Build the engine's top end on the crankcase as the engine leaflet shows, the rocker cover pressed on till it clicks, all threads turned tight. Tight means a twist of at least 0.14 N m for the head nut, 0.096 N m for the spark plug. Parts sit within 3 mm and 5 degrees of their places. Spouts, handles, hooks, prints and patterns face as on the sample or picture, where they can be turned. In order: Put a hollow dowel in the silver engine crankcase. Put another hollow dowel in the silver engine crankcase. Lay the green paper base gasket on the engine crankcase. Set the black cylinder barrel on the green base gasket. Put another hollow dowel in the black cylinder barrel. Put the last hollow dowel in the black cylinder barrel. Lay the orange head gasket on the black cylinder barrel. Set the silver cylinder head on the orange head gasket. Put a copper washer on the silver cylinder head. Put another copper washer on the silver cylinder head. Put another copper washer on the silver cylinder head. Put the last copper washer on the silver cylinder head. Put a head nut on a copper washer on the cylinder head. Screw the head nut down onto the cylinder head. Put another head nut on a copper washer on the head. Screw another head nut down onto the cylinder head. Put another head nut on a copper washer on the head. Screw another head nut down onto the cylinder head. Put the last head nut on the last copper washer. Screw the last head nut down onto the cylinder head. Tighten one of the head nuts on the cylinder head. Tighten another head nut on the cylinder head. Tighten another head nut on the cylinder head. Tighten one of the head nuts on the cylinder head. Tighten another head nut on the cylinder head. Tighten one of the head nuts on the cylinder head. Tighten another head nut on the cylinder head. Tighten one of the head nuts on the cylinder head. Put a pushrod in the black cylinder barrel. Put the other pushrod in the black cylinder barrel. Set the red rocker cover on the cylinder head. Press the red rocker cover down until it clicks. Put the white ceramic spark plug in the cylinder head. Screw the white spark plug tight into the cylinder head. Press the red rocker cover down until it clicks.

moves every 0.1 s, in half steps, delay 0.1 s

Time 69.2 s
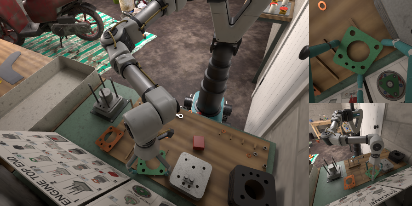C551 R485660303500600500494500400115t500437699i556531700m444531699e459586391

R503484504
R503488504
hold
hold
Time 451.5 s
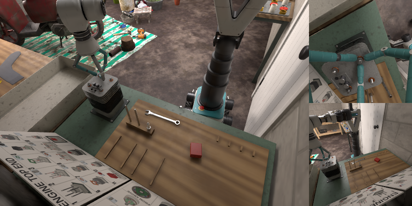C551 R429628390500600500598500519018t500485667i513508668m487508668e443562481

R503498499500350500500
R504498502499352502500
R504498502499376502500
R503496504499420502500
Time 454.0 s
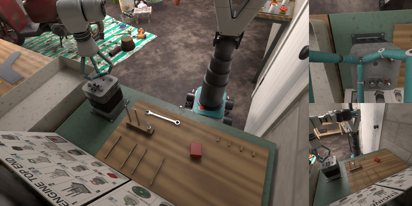C551 R428629389500600500538500407006t500491665i508505666m491505666e443563481

R504494502500650500500t500506497i490493492m511493492
R503496499500650500500
R502496501500650500500
R504494502498650499500
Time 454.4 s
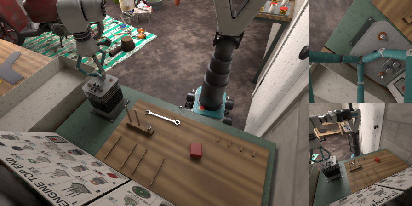C551 R429629389500600500457500410007t500491665i509505667m491506667e443563480

R504494502498648499500
R504494502500648500500
R504494502500648500500
R504494502500650500500e499496502
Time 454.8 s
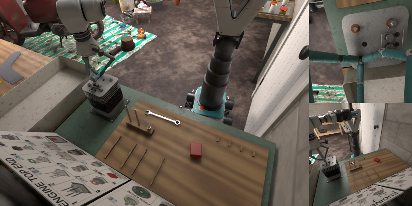C551 R429629389500600500404500471008t500491665i509505667m491506667e443563481

R504494502499650502500
R504494502500650500500
R503494504500642500500
R503494504500602500500
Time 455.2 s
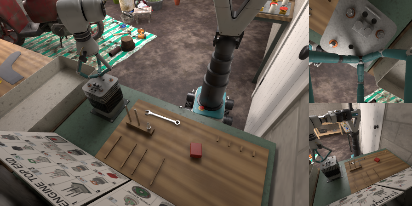C551 R429629389500600500414500552008t500491665i509505667m491506667e443563480

R503494504499558502500t500505499i491495494m508494494
R504494502499522502500t500502499i497498498m503498498
R504494502499496502500t500500499i500501500m500501500
R504494502500452500500t500500499i501501500m499501500
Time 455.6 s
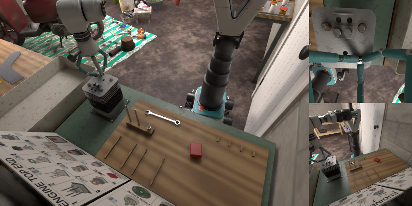C551 R428629389500600500445500584008t500489666i510505667m491505667e443562481

R504496502500408500500t500499499i501501500m498501500
R504498502500374500500t500498500i502501500m498501500
R502498501500358500500
R502498501500354500500t500498500
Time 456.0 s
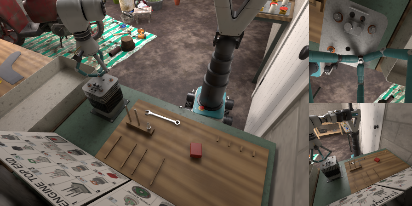C551 R429628389500600500417500556013t500488665i512507668m489507667e443563481

R502498501499352502500i500500499
R504498502499352502500t500500501i501500499m499501499
R504496502499352502500t500500501i501501500m498501500
R504496502500352500500t500499501
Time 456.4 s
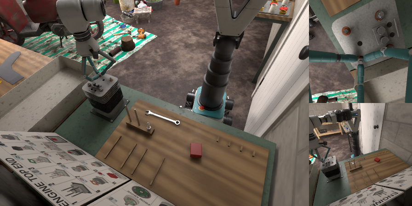C551 R428629389500600500403500478016t500486666i513507667m488507667e443563481

R504498500502352501500t500499501
R503498499502350501500t500499501e498498499
R502496501499350502500
R502496501500352500500
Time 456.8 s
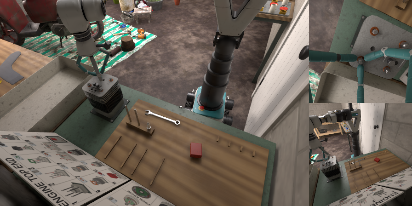C551 R429629389500600500450500413018t500485667i513508667m487508667e443563481

R504496502500352500500
R502498501500352500500
R502496501499352502500
R504496502499352502500
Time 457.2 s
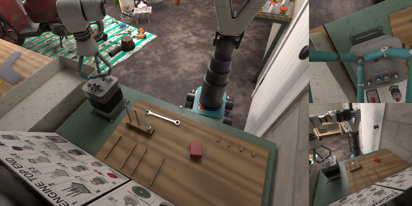C551 R429629389500600500531500405018t500485667i513508667m487508667e443562481

R504496502499352502500
R504498502501352503500
R504498500502350501500
R503498499502350501500
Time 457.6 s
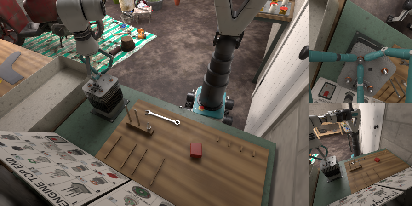C551 R428628390500600499591500458018t500485667i513508667m487508667e443562481

R503496499500350500500
R502496501499352502500
R504496502499352502500
R504496502499352502500
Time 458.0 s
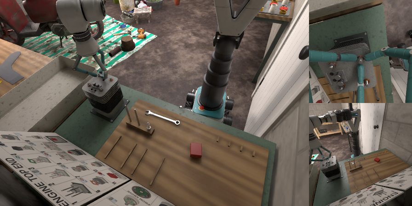C551 R429629389500600500592500539018t500485667i513508667m487508667e443563480

R504498502500360500500
R502498501500398500500
R502498501500442500500
R502496501
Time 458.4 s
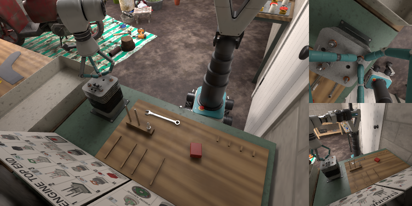C551 R429629389500600500539500592018t500485667i513508667m487508667e443563480

hold
hold
hold
Rt500505500i496497500m504497500
R504498502
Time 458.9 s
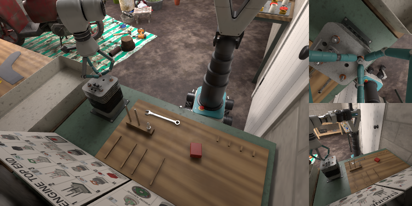C551 R429629389500600500530500596018t500485667i513508667m487508667e443563480

Rt500505500i496497500m504497500
Rt500502499i498499499m502499499
Rt500506496i494497496m506497496
Rt500510492i489494492m511494492
R504498502500524500500t500511492i488493492m512493492
